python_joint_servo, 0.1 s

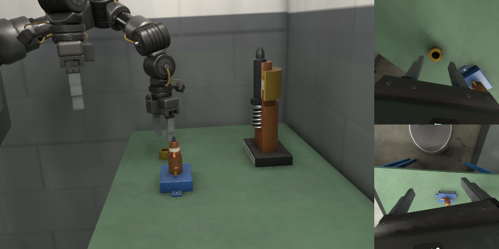R joints 152 -3 -113 128 -30 34 -133, 297 1 1101, 0 0 -100, 0 100 0, 110. L joints 110 23 -122 101 -63 13 5, 533 198 924, 0 0 -100, 31 -95 0, 58. Torso joints 710. Base. Camera 293 -768 1246, 30 91 -28, 95 -32 -5
right.servo_j([2.658, -0.054, -1.975, 2.227, -0.516, 0.596, -2.325])
right.gripper.move(0.110)
left.servo_j([1.921, 0.395, -2.131, 1.769, -1.099, 0.231, 0.080])
left.gripper.move(0.058)
torso.move(0.710)
base.move(0.000, 0.000, 0.000)

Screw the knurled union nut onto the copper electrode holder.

right.servo_j([2.657, -0.055, -1.975, 2.226, -0.516, 0.597, -2.324])
left.servo_j([1.910, 0.403, -2.140, 1.768, -1.090, 0.220, 0.072])
